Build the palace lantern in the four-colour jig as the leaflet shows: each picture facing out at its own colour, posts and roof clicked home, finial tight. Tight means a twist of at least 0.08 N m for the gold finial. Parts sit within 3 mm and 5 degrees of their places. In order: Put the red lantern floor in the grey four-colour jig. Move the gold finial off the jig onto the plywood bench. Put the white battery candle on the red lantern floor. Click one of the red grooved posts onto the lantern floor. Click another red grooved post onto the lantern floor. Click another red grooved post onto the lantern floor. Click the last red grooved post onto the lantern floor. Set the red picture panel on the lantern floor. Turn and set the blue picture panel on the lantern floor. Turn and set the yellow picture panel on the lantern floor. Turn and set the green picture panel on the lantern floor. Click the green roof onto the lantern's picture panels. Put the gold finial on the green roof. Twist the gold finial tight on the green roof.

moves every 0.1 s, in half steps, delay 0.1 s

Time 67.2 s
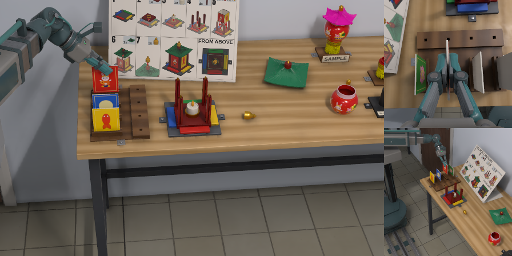C542 R450780635568572508512500401001e404738606

R572402477
R599432468
R617458464
R626474460
R630482459
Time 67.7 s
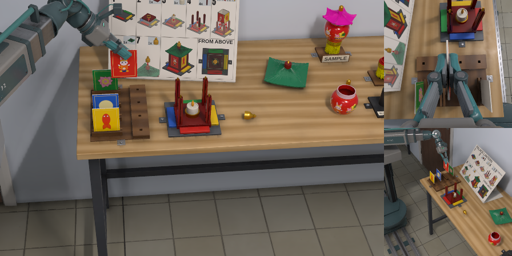C542 R470766629568573508512500401001e420727602

R631484457
R631484457
R631484457
R630484459
R628486461
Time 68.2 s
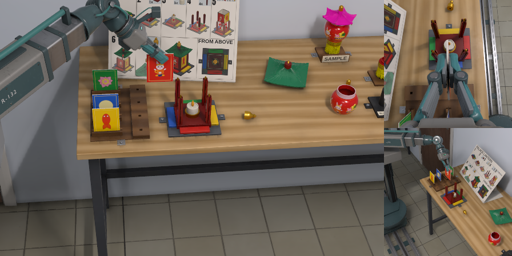C542 R496763620568572508512500401001e442724596

R622490461
R601504468
R577516474
R545524485
R521526491
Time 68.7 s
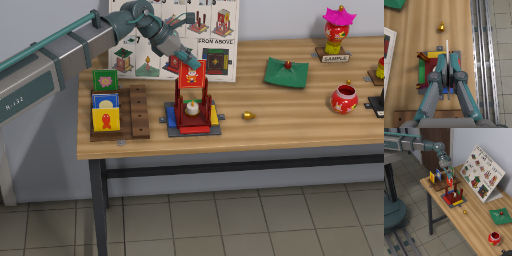C542 R516764614569572508512500401001e459725592

hold
hold
R500504500
hold
hold
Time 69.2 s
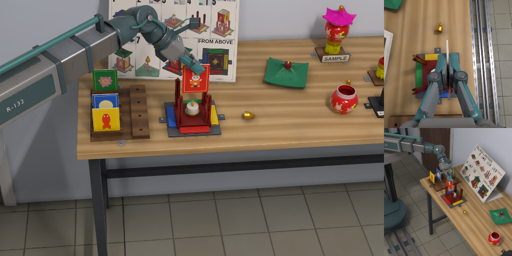C542 R517767614569572508512500401001e460727591

hold
R500504500
R500510500
R500516502
R500522502
R500526502
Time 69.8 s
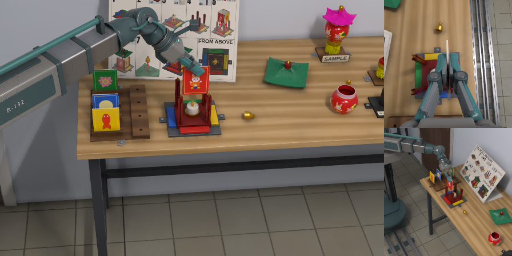C542 R517769614569572508512500401001e460729592

R500534500
R500546500
R500560500
R500574500
R500582500
